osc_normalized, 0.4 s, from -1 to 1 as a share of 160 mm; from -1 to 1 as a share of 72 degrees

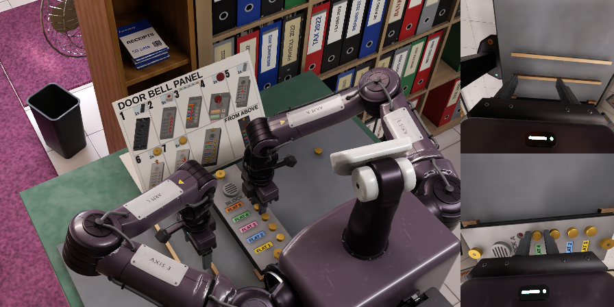R 475 -81 60, 0 0 -100, -100 4 0, 27. L 408 145 121, 0 0 -100, 100 -3 0, 80. Base. Camera -305 503 1441, 54 -34 -77, -54 -84 0

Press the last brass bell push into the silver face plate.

[0.013, -0.029, 0.073, 0.000, 0.000, 0.000, 0.51, 0.002, 0.000, -0.001, 0.000, 0.000, 0.000, -0.46, 0.000, 0.000, 0.000]
